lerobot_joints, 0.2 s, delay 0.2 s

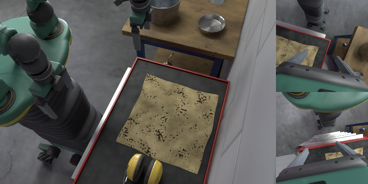R joints 1 -9 8 120 1 68 7, 348 -155 1208, 0 0 -100, 0 100 0, 110. L joints 0 22 -4 88 1 70 -4, 512 220 1181, 0 0 -100, 0 100 0, 110. Torso joints 739. Base. Camera 768 -429 1884, -23 48 -85, 94 32 -7
{"right_j1.pos": 1.2, "right_j2.pos": -8.8, "right_j3.pos": 8.5, "right_j4.pos": 120.3, "right_j5.pos": 1.4, "right_j6.pos": 68.3, "right_j7.pos": 6.7, "right_grip.pos": 100, "left_j1.pos": 0.1, "left_j2.pos": 21.5, "left_j3.pos": -3.7, "left_j4.pos": 88.3, "left_j5.pos": 1.4, "left_j6.pos": 70.2, "left_j7.pos": -4.0, "left_grip.pos": 100, "t1.pos": 739.5, "forward.pos": 0.0, "left.pos": 0.0, "turn_left.pos": 0.0}

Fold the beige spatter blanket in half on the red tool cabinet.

{"right_j1.pos": 0.8, "right_j2.pos": -7.7, "right_j3.pos": 8.5, "right_j4.pos": 119.6, "right_j5.pos": 1.2, "right_j6.pos": 68.1, "right_j7.pos": 4.1, "right_grip.pos": 60, "left_j1.pos": 0.3, "left_j2.pos": 21.6, "left_j3.pos": -3.0, "left_j4.pos": 88.3, "left_j5.pos": 1.2, "left_j6.pos": 70.2, "left_j7.pos": -7.0, "left_grip.pos": 63, "t1.pos": 739.4, "forward.pos": 0.0, "left.pos": 0.0, "turn_left.pos": 0.0}
